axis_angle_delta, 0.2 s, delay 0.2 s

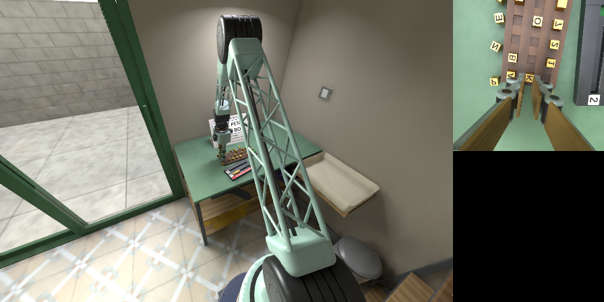R 819 -188 46, 0 0 -100, -100 2 0, 13. Base. Camera 56 171 804, 68 -35 -64, -46 -89 0

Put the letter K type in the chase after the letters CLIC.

position: 0.0 0.0 1.9; gripper: 0.0
base: 0.0 0.0 0.0
